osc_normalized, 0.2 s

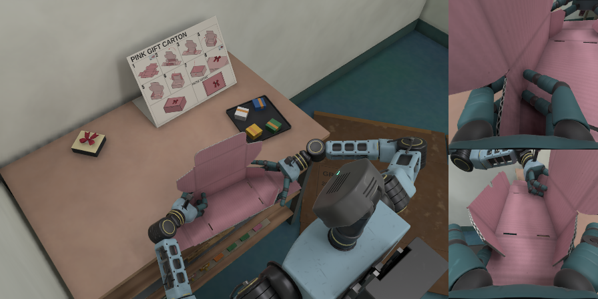R 404 -114 843, 16 92 -35, 99 -13 10, 112, tips 18 -94 113, 19 94 113, -19 76 126, -19 -57 131. L 516 89 828, 31 -86 -41, -95 -26 -18, 1, tips 19 7 127, 19 -10 128, -19 -11 128, -19 5 125. Base. Camera -102 502 2072, 46 -39 -79, -63 -78 2

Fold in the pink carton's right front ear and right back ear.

[0.000, 0.022, -0.002, -0.010, 0.001, 0.004, -1.00, 0.000, 0.000, 0.000, 0.000, 0.000, 0.000, 0.000, 0.000, 0.000, 0.000, 0.000, 0.000, 0.000, 0.000, 0.000, 0.000, 0.000, 0.000, 1.00, 0.000, 0.000, 0.000, 0.000, 0.000, 0.000, 0.000, 0.000, 0.000, 0.000, 0.000, 0.000, 0.000, 0.000, 0.000]
